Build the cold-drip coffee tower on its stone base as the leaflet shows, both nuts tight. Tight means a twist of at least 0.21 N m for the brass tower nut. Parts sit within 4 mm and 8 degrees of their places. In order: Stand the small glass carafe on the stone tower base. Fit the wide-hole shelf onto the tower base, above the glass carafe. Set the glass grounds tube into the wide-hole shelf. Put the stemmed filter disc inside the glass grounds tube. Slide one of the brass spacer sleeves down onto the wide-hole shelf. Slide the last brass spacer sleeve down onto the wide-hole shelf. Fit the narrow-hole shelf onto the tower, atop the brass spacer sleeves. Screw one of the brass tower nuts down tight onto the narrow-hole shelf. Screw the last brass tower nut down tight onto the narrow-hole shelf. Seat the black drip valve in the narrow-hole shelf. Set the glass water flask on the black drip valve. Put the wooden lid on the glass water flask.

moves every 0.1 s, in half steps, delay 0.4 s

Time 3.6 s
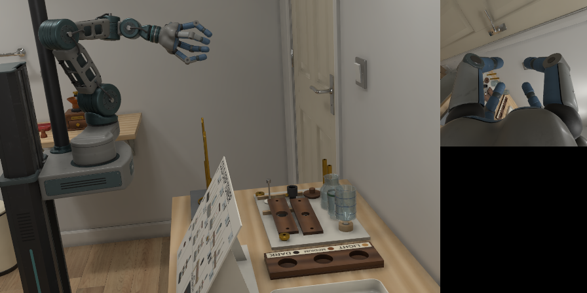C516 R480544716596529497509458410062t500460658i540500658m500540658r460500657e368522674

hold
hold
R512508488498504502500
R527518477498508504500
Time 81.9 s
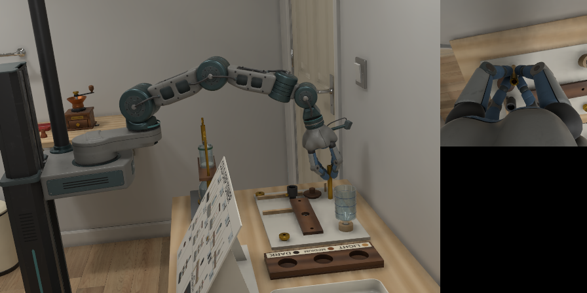C516 R571643642524597497425517436012t500485658i516500658m500516657r485500658e488560657

R500472500i491500496
R500468500
R502466500t500508496i490500495m500487494r509500496
R500474500t500509495i488500494m500486493r510500495
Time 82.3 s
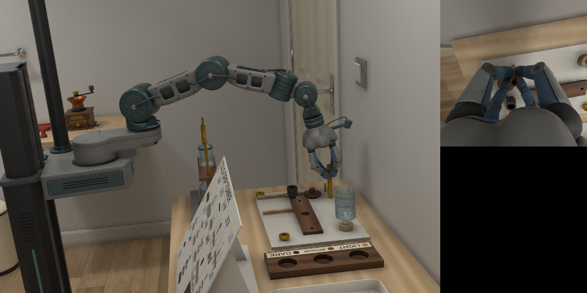C516 R571642642524597497425517436009t500486658i515500657m500515658r486500657e487559657

hold
hold
R500500500
hold
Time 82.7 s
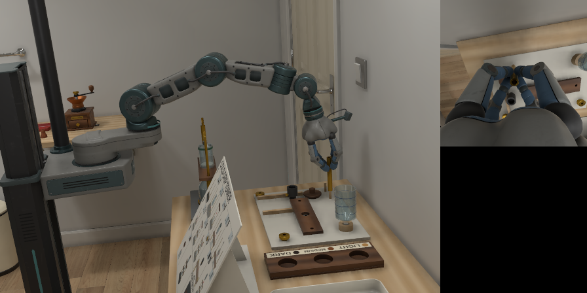C516 R571635642524597497425517436009t500487658i515500657m500515658r486500657e487557657

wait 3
R484484498i489501495m499485492
R466466493
R444444488
R426434486
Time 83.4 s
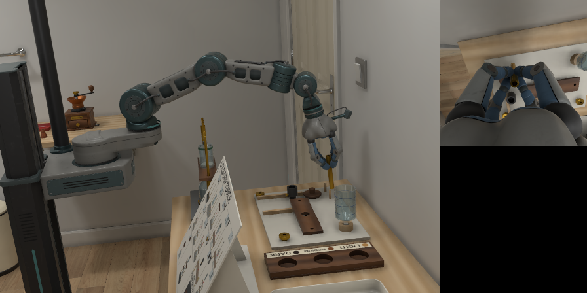C516 R571635642524597497425517436009t500487657i514500657m500515658r486500657e486556657

R416428484e430426516
R412426483
R414424482
R417422480500502504500
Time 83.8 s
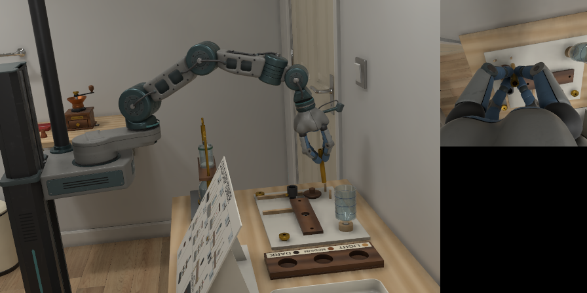C516 R563627640525597497426517435009t500487657i514500657m500515658r486500657e481548658

R419420480500508504500
R420420482500510506500i490501495m499484492r509501496
R418420482500512506500
R415424480500514506500
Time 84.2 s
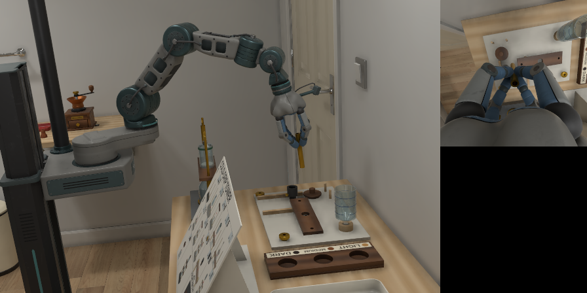C516 R546611636525597497425517436009t500487657i514500658m500515658r486500657e465532661

R411430479500514506500
R407436479500514508500t500509495i490501494m499484491r509501495
R403442477502514508500i490501494m499484491r509501495
R401446477502512506500i490501495m499484491r509501495
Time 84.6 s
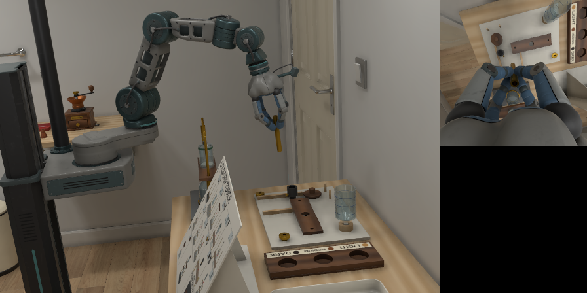C516 R529595632522597495420515441009t500487657i514500658m500515658r486500657e451523665

R399450477500512506500i490501495m499484491r509501495
R397454479500512506500i490501495m499484491r509501495
R399458479500512506500i490501495m499484491r509501496
R403462477500512506500i490501495m499484491r508501496
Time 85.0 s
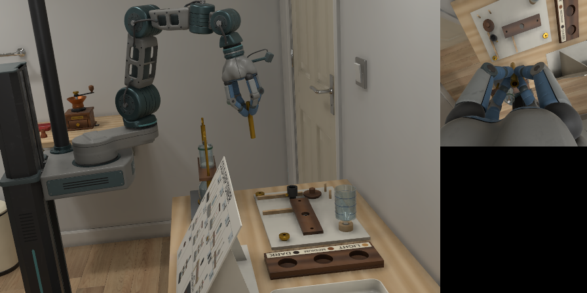C516 R509582628519598493415513450009t500487657i514500657m500514658r486500657e437517669

R420472482500510506500i490501496m499484491r508501496
R442484488i491501496m499484491r509501496
R470500493502502502500i491501496m498484491r509501496
R488510496i491501495m498484491r509501496
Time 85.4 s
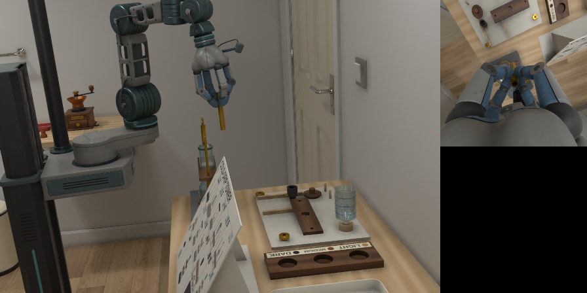C516 R488573624515598491410510457009t500487657i515500657m500514658r486500657e425515675

R498510498i491501496m498484491r509501496
R500504500500500502500i491501496m498484491r509501496
Ri491501496m498483491r509501496
Ri491501495m498483490r508501495
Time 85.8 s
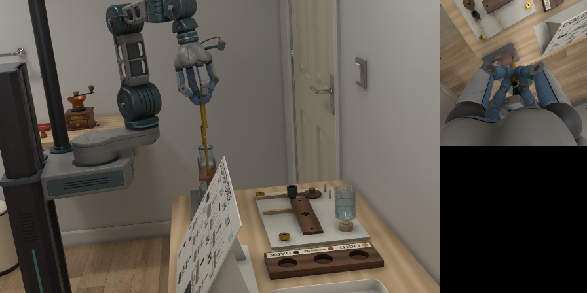C516 R478571622514599491409509460009t500487657i515500657m500514658r486500657e420515679

Ri491501495m498483490r508501495
Ri491501495m498483490r508501495
Ri491501496m498483491r508501496
Rt500510495i491501496m498483491r508501496
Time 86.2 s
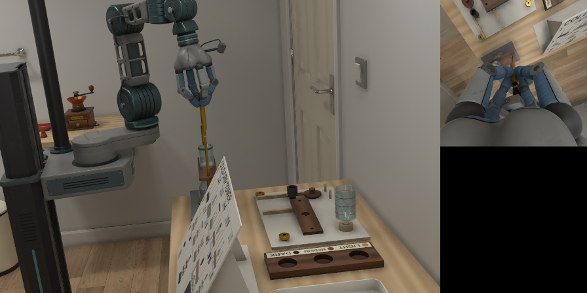C516 R478573622513599492409508460009t500487657i515500658m500514658r486500657e420515679

Ri491501496m498483491r508501496
Ri491501495m498483490r508501496
Ri491501495m498483490r508501496
R500500498i491501496m498483491r508501497
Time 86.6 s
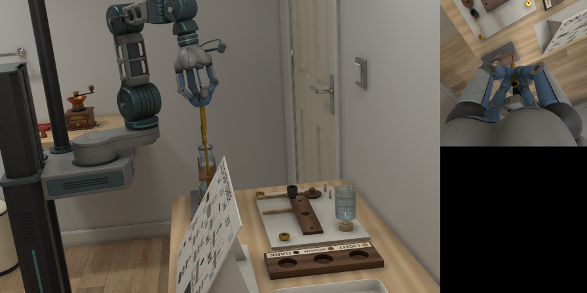C516 R478573622513599492409508460009t500487657i515500657m500514658r486500657e420515679

R500502498i492501496m498483490r508501496
R498504498i492501496m498483490r508501496
Ri491501496m498483491r508501496
Ri492501496m498483491r508501496
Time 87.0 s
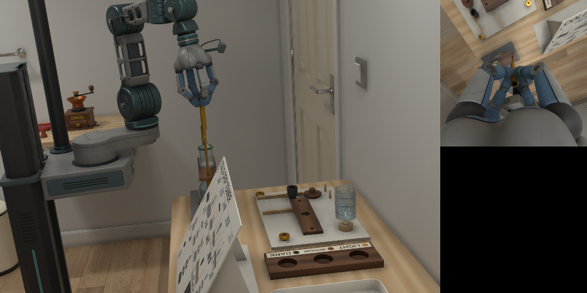C516 R478573622513599492409508460009t500487657i515500657m500514657r486500657e420515679

Ri492501496m498483491r508501496
Ri492502496m499483490r508501496
Ri492502496m499483490r508501496
Ri492502496m499483490r508501496
Ri492502496m499483491r508501496
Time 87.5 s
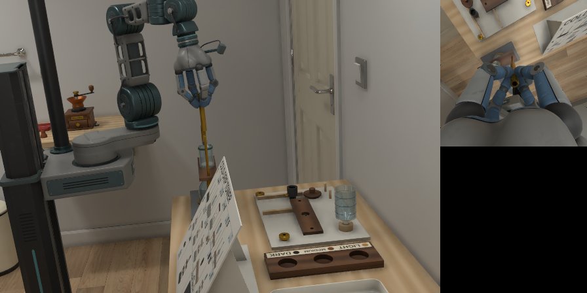C516 R477573621513599491409508460009t500487657i515500657m500514658r486500657e420515679

Ri492502496m499483491r508501496
Ri492502496m499483491r508501496
R500504500i492502496m499483490r508501496
R500508500i492502496m499483490r508501496
R500510500i492502496m499483490r508501496
R500510500i492502496m499483491r508501496
Ri492502496m499483491r508501496
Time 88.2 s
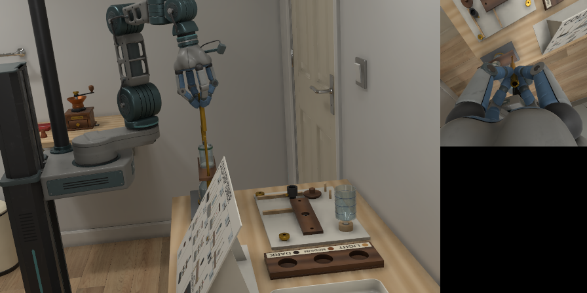C516 R477573621513599491409508460009t500487657i515500657m500514658r486500657e420515679

R500502500i492501496m499483491r508501496
Ri492501496m499483490r508501496
Rt499510495i492501496m499483490r508501496
Rt499510495i492501496m499483490r508501496
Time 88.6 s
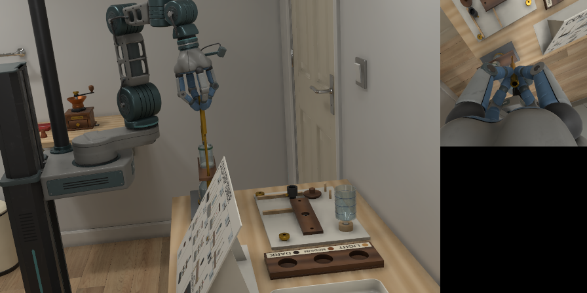C516 R477575621513599492409508460009t500487657i515500657m500514658r486500657e420515679

Rt499510495i492501496m499483491r508501496
Rt499510495i492501496m499483491r508501496
Rt499510495i492501496m499483491r508501496
Rt499510495i492501496m499483491r508501496
Rt499510495i492501496m499483490r508501496
Rt499510495i492501496m499483490r508501496
R500506500t499510495i492501496m499483490r508501496
R502520502498500502500t499510495i492501496m499483491r508501496
R502534502t499510495i492501496m499483491r508501496
R502542502t499510495i492501496m499483491r508501496
R498550500t499510495i492501496m499483491r508501496
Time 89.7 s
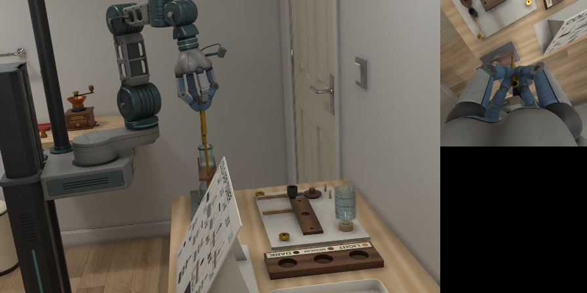C516 R477576621513599492409508460009t500487657i515500657m500514657r486500657e420515679

R498556500t499510495i492501496m499483491r508501496
R500558500t499510495i492501496m499483490r508501496
R500558500t499510495i492501496m499483490r508501496
R500558500t499510495i492501496m499483490r508501496
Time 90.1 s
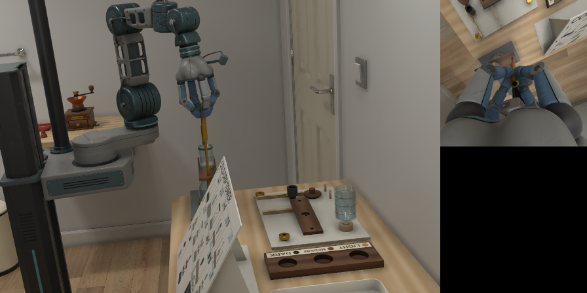C516 R478582622512599491409507460009t500487657i515500657m500514658r486500657e420515680

R500558500t499510495i492501496m499483491r508501496
R500552500t499510495i492501496m499483491r508501496
R500544500t499510495i492501496m499483491r508501496
R498534500t499510495i492501496m499483491r508501496
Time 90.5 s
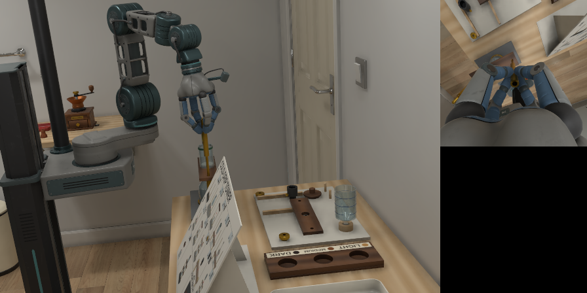C516 R478594621512599491409507460009t500487657i515500657m500514657r486500657e422515679

R500522500t499510495i492501496m499483491r508501496
R500512500t499510495i492501496m499483490r508501496
Rt499510495i492501496m499483490r508501496
Rt499510495i492501496m499483490r508501496
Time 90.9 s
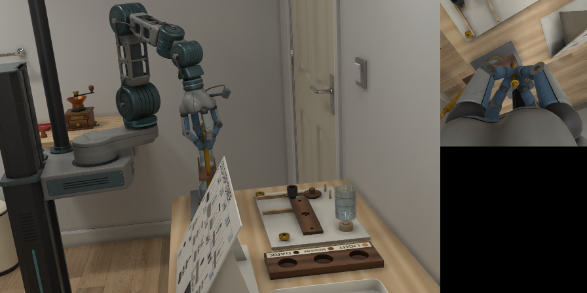C516 R478605621512599491409507460009t500487657i515500657m500514658r486500657e424515676

Rt499510495i492501496m499483491r508501496
Rt499510495i492501496m499483491r508501496
Rt499510495i492501496m499483491r508501496
Rt499510495i492501496m499483491r508501496
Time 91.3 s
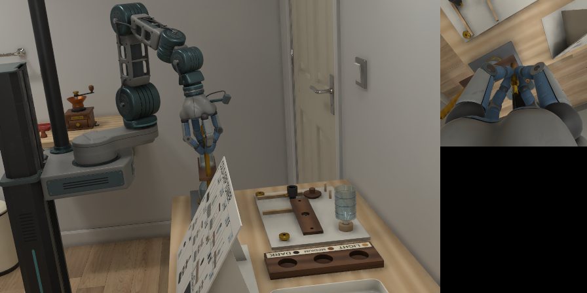C516 R478608621512599491409507460009t500487657i515500657m500514657r486500657e425515675

Rt499510495i492501496m499483491r508501496
Rt499510495i492501496m499483491r508501496
R500502500t500508496i494501497m499487493r506501497
Rt500503499i498500499m500496498r502500499
R500500500t500499500i501500500m500501500r499500500
Rt500497500i503500500m500503500r497500500
R500496500t500495500i505500500m500505500r495500500
R500488500t500487500i512500500m500512500r487500500
R500476500t500489500i509500500m500510500r490500500
R500468500t500493500m500506500
R500462500
R500458500
R500458500
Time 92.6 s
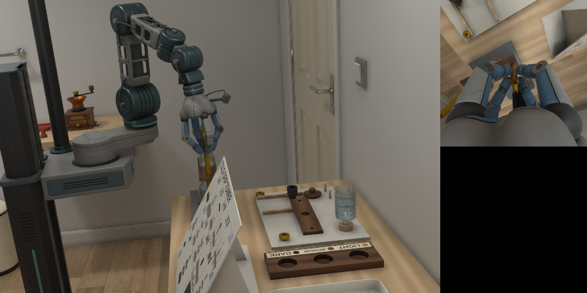C516 R478607621512599491409507460021t500481657i520500658m500520658r480500657e424515676

R500474500
R500490500
hold
hold
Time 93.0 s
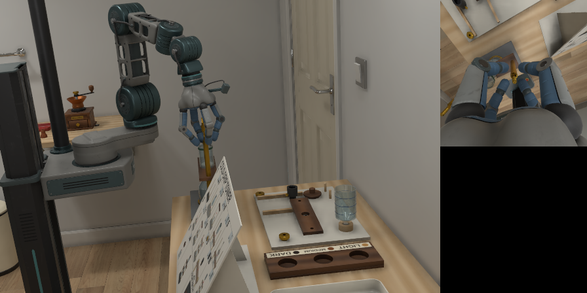C516 R478600622512599491409507460034t500474657i526500658m500526658r474500657e422515678

hold
hold
hold
R506482496t500488500i512500500m500512499r488500500
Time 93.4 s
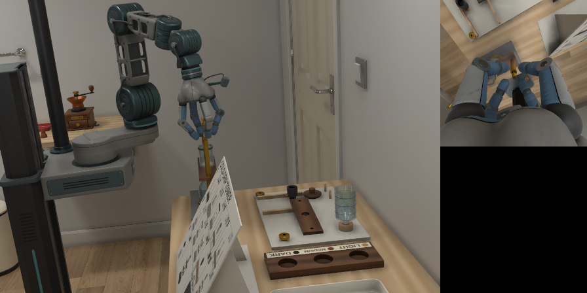C516 R478596622512599491409507460034t500474657i526500658m500526658r473500657e422515679

R514466494500498500500t500476500i524500500m500524499r476500500
R526462491500494498500t500471500i529500500m500530500r471500500
R538472487500490496500m500522500r478500500
R554492484498488490500
R565516482495486482500
R572540486491486474500
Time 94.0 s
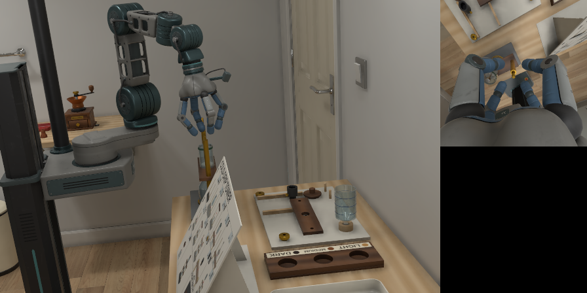C516 R479592621512599491409507459064t500458658i541500658m500540657r459500657e422515678

R576558488489486470500
R576570488491486472500i501500500
R572578486493486478500e543514467
R572580486494486486500e555520458
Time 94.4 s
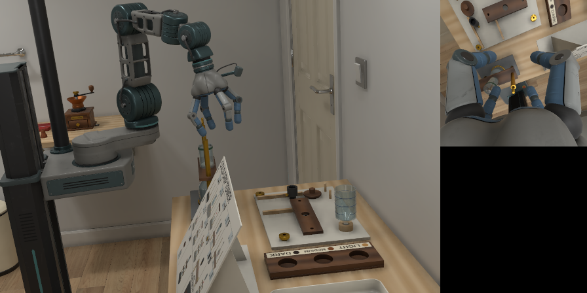C516 R491591617522597490414514451095t500443657i556500658m500557657r443500657e426515673

R570580490496488494500
R572580486500488506500
R572582486506488516500
R570578488507486524500
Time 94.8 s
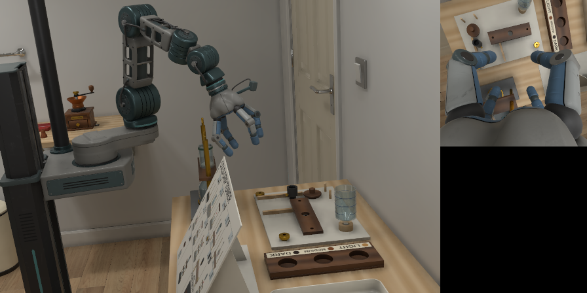C516 R508606614538591487423525442095t500443657i557500658m500557657r443500657e432516667

R566574486509486530500
R564568486511488532500
R564566486511488530500
R564568486511488528500
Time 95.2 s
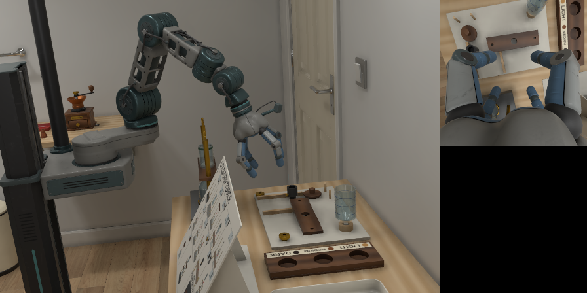C516 R523623612533594493427521435095t500443657i557500658m500557657r443500657e448523655

R564568486511488524500
R558564486508490516500
R548556487504492508500
R532542495
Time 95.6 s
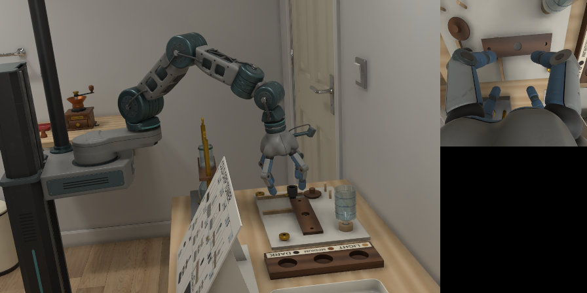C516 R535637610510599502430509430095t500443657i557500658m500557657r443500657e470539641

R516530496
R504516498
R502504500500500498500
hold
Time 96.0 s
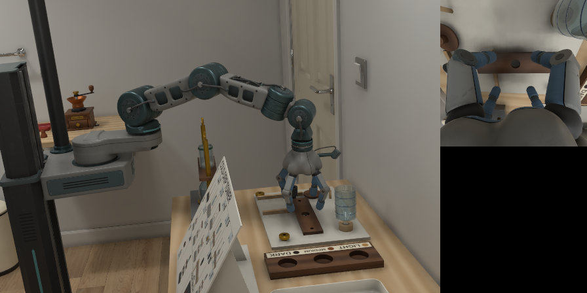C516 R546650607497600508434504425095t500443657i557500658m500557657r443500657e484561630

hold
hold
hold
hold
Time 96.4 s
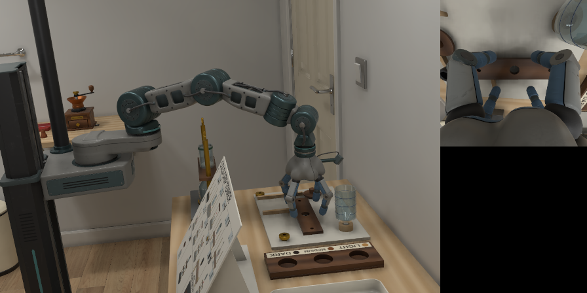C516 R547653607498600508434505425095t500443657i557500658m500557657r443500657e485565629

R498508500
R498518500
R498526500
R500528498500500498500
R500524498
R498520500
hold
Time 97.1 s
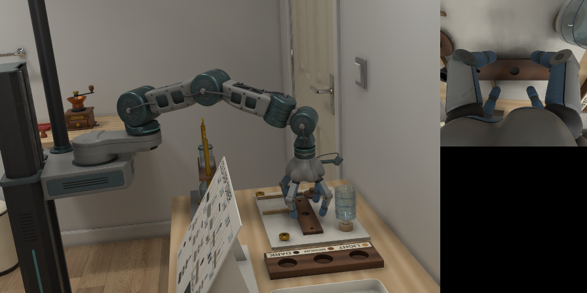C516 R547655607498600508434505425095t500443657i557500658m500557657r443500657e486566629

hold
hold
hold
R500502500
